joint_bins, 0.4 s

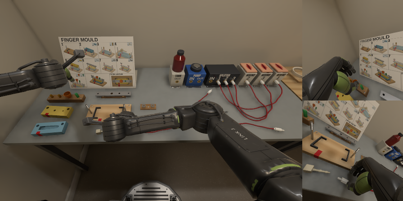R joints 63 -4 -93 100 27 -103 109, 381 124 41, 1 8 -100, 98 -17 -1, 24, tips 15 27 124, 21 67 125, 4 67 125, -12 67 121, -27 69 109. L joints 107 65 -113 120 31 -85 119, 536 365 219, 46 8 -89, -56 -75 -36, 25, tips 15 -27 124, 21 -66 125, 4 -67 125, -12 -67 121, -27 -69 109. Torso joints 459. Base. Head 0 50. Camera 100 3 574, 64 0 -77, 0 -100 0

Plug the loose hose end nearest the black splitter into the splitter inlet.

159 140 132 158 152 102 155 66 128 128 128 128 128 128 128 128 128 128 128 128 128 128 128 128 128 128 128 128 128 128 67 128 128 128 128 128 128 128 128 128 128 128 128 128 128 128 128 128 128 128 128 128
